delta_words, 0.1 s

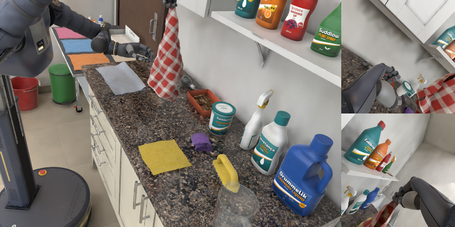R 35 232 1027, 55 74 -39, 60 -67 -43, 0, tips 14 49 124, 23 49 125, 4 51 127, -13 46 122, -27 49 110. L -47 499 1160, 77 17 -61, -63 7 -77, 47, tips 15 -16 124, 21 -78 125, 4 -78 125, -13 -78 121, -28 -80 109. Base. Camera 1509, 7 56 82, 99 -12 0

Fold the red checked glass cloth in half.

R right 4 near 4 cw 3t506532482i495480490m501485492r500500500l500500500 L left 5 down 1 near 16 tipnear 5 ccw 4 tipright 1 open 1t500500500i500500500r500500500l500501500
